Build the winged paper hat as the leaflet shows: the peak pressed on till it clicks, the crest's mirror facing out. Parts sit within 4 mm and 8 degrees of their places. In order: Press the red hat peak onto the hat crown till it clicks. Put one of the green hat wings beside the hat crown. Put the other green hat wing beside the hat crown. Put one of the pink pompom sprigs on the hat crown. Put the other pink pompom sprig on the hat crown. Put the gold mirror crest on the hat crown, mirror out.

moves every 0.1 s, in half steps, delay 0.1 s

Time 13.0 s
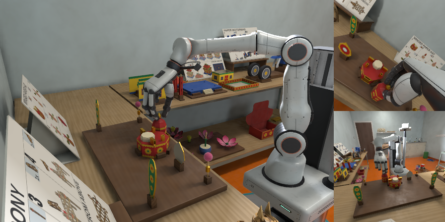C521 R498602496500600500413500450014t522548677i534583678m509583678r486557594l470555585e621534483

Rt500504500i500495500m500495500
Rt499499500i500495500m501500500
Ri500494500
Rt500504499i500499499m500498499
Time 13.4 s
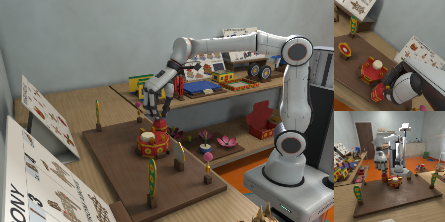C521 R498602496500600500413500450011t521547677i534577679m509581678r486557594l470555585e621534483

Rt501510498i499499499m499495499r500500498l500500498
Rt502511498r500500496l501500496
Ri499497499m500495498r500500496
Rr500500496l501501496
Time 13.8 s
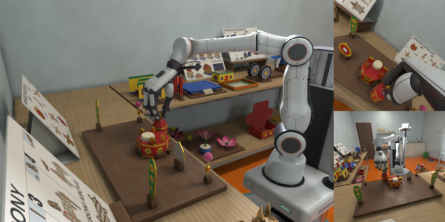C521 R498601496500600500413500450008t522550677i534579678m509580679r486557590l470556581e621534483

R502494500i499496498r500500496l501501496
R500486500r500500496
R500468496r500501496l500501497
R499452492t500508497r500501496l500501497
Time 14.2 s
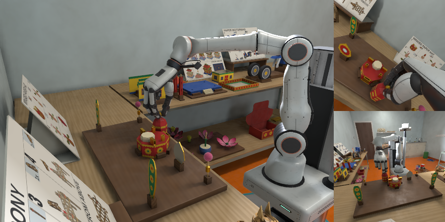C521 R497598495500600500413500450008t522550677i533579678m509580678r486557586l470557577e621534483

R497432488
R494418478r499501496l500501497
R488418461
R483428445t501510497i499496499m499494497r499502498l500501498
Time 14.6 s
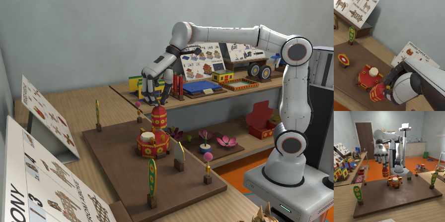C521 R495580489500600500413500450008t522550676i533579678m509580678r486558581l469558573e620534483

R475450428t501511497i499495499r500502499l500501499
R472472418t501512497r500502499l500501499
R474498420r500502499
R479516430498502502500
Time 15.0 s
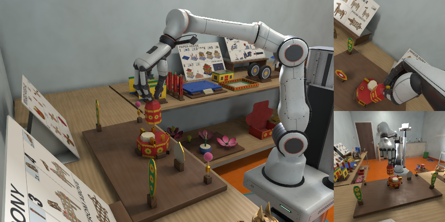C521 R490575474501600501413501450008t522550676i533579678m508580678r486560580l469559572e615535482

R485526451
R493524473
R497520488
R500512498t500509497
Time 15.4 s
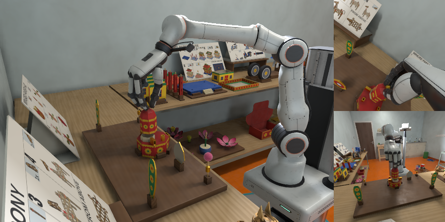C521 R487581467501600500413501451008t522551676i533579678m508580678r486561580l469559572e615535481

Rt500507498i499496499m500495498
hold
R502498500t500508498
hold
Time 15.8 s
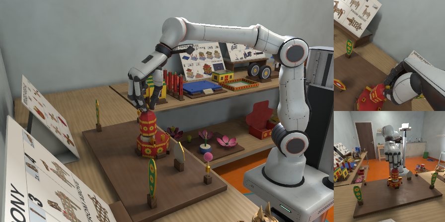C521 R487581467500600500413500451008t522550677i533578678m509580678r486561580l469559572e615535481

hold
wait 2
R502502500498500500500
R502504500496500502500
R500508500
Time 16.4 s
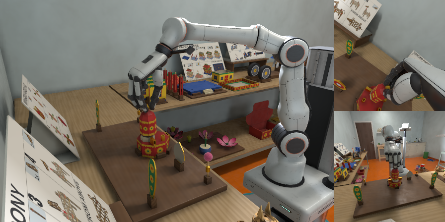C521 R487582467500600499413499451008t521550677i533578678m509580678r486561580l469559572e616535481

R500510502498502502500
R500512500
R502512500498500502500
R502510500
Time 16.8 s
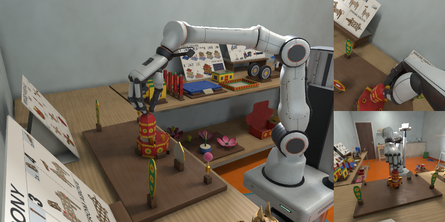C521 R487585467498600497412497452008t521550677i533578678m509580678r486561580l469559572e617535481

R502506502
hold
hold
hold
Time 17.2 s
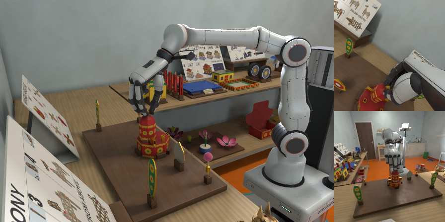C521 R487586467498600497412497452008t521550677i533578678m509580678r486561580l469559572e617535481

R500502500
R500508500
R502514500
R502514500
R502514500502500500500
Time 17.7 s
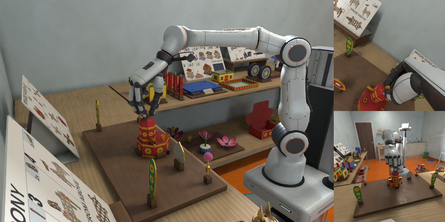C521 R487588467498600497412497452008t521550677i533578678m509580678r486561580l469559572e617535481

R500522500t500509497i499496498
R500524500t500510497m500494497
R502526502t501511497i499496498
Rt501512497
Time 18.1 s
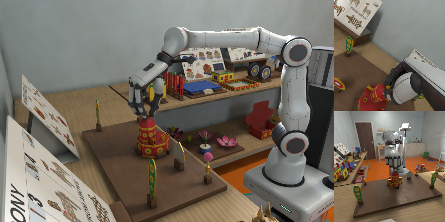C521 R487589467497600498412497452008t521550676i533578678m509580677r486561580l469559572e618534481

Rm500494499
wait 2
R502516500t500506498i500498499m500497499
R502510500t499500500i500499500m500500499
R500504500t500499500i500501500m500501500
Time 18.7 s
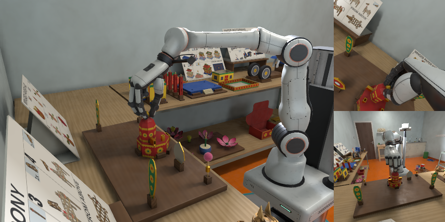C521 R487588467497600498412497452008t521550676i533578677m509580677r486561580l469559572e618535481

R502498500t500498500i500502500m500502500
R502490500t500498500i500503500m500502500
R500480500t500497500i500503500m500503500
R498468502500500502500t500492500i500511500m500509500r500499502l501497503
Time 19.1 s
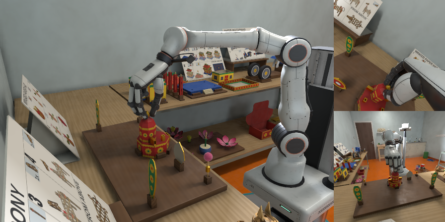C521 R487587467498600498412498452013t521547676i534581678m509582677r486561580l469559572e617535481

R495460507502500502500t500492500i500512500m500511501r500497509l501497505
R479460516509500505500r500499507l501497508
R460468528515500511500r500499504l501499507
R438484544522500516500r500500503l500499503
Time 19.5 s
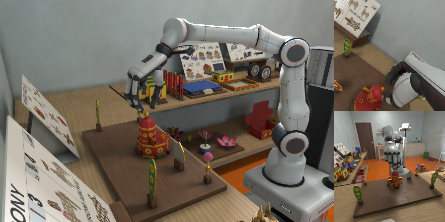C521 R483579470495600503413497452033t521539676i534593678m509593678r486559587l469556579e613535482

R425500555528498521500i500501500l500500503
R414510563533498525500r500500503
R410514567535500527500r500500503l501500503
R408516569537500529500r500500503
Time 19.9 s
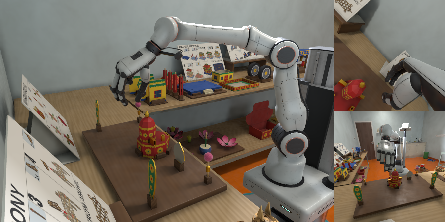C521 R463580485479594526414495450034t521539676i534594678m509594678r486558591l469556583e604537482

R406516569537498529500
R406516567537498529500r500499502
R410518567535498529500
R419514560533498527500
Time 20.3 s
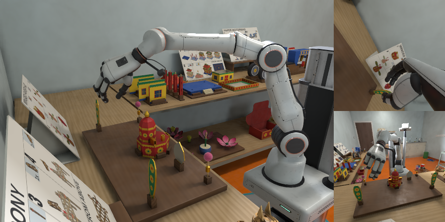C521 R444583500465581547415493448034t521539676i534594678m509594678r486558593l470555584e594541483

R435512550526498524500
R455508534520498518500
R472504523513498513500
R489500509
